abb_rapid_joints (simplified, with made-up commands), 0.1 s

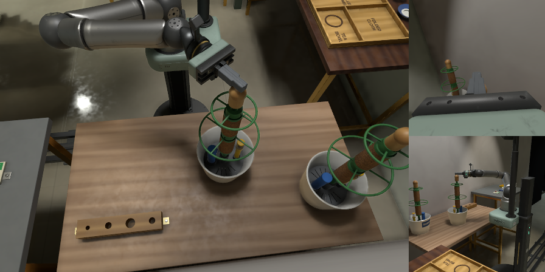R joints 60 78 112 134 33 -42 79, 538 174 521, 80 60 -1, 60 -80 0, 0. Torso joints 595. Camera 891 48 980, -45 6 -89, 10 99 1
MoveAbsJ [59.9,78.1,111.9,134.4,32.7,-41.8,78.8], v10, fine, tool0;
g_MoveTo 0.0;
Set_torso [595.4];

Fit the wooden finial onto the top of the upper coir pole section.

MoveAbsJ [59.4,79.4,110.0,135.0,31.2,-42.2,78.7], v150, fine, tool0;
Set_torso [594.4];
